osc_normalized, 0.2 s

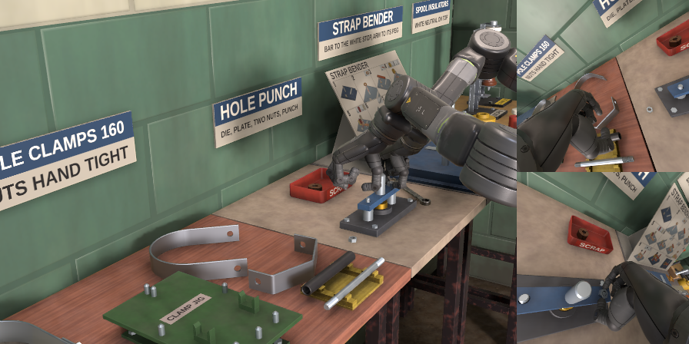R 520 -110 56, 0 0 -100, 70 -71 0, 9, tips 16 29 106, 18 63 107, 6 43 66, -9 40 59, -22 40 54. L 535 190 153, 0 0 -100, -100 0 0, 14, tips 18 -26 106, 17 -67 107, 6 -44 75, -10 -40 66, -21 -39 60. Base. Camera 247 1334 606, 37 -87 -33, -92 -38 -4

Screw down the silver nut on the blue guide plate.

[0.006, -0.001, -0.001, -0.003, 0.005, 0.670, 0.71, 0.006, 0.004, 0.000, 0.000, 0.000, 0.000, 0.000, 0.000, 0.027, 0.000, 0.000, 0.020, 0.000, 0.000, 0.013, 0.000, 0.000, 0.000, 0.000, 0.000, 0.000, 0.70, 0.000, 0.000, 0.000, 0.000, 0.000, 0.000, 0.000, 0.000, 0.000, 0.000, 0.000, 0.000, 0.000, 0.000, 0.000, 0.000, 0.000, 0.000]
